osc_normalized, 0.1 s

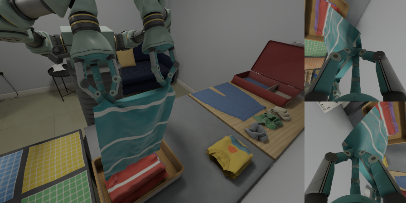R 689 -79 1298, 52 0 -85, -43 86 -27, 0, tips 0 -11 146, 3 3 147, -6 4 146. L 688 101 1306, 53 0 -85, 43 87 26, 0, tips 0 9 145, 5 -3 146, -9 -3 146. Base. Camera 959 -123 1492, -65 45 -61, 52 85 8

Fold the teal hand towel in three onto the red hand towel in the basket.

[0.066, 0.000, -0.001, 0.000, -0.020, 0.001, 0.42, 0.000, 0.000, 0.000, 0.000, 0.000, 0.000, 0.000, 0.000, 0.000, 0.069, 0.000, -0.002, 0.000, -0.018, -0.001, 0.47, 0.000, 0.000, 0.000, 0.000, 0.000, 0.000, 0.000, 0.000, 0.000, 0.000, 0.000, 0.000]
